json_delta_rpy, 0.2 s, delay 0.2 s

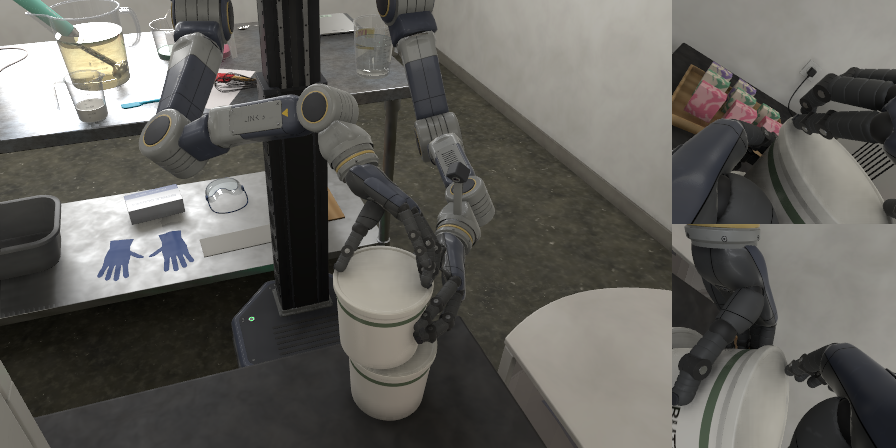R 698 -66 253, 60 -37 -70, 56 83 4, 96, tips 12 -12 123, 19 104 125, 4 105 125, -13 106 121, -28 104 103. L 698 -42 194, 15 -97 -21, -99 -16 0, 96, tips 15 17 120, 21 -108 123, 4 -107 125, -12 -102 122, -28 -101 104. Camera 1203 -289 750, -76 23 -61, 30 96 0

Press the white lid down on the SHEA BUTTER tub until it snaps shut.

{"right": {"position": {"x": -0.3, "y": 0.6, "z": -5.8}, "thumb": {"thumb_x": 2.7, "thumb_y": 0.7, "thumb_z": 0.5}, "index": {"index_x": 0.5, "index_y": 1.0, "index_z": -0.2}}, "left": {"grip": 0.98}}
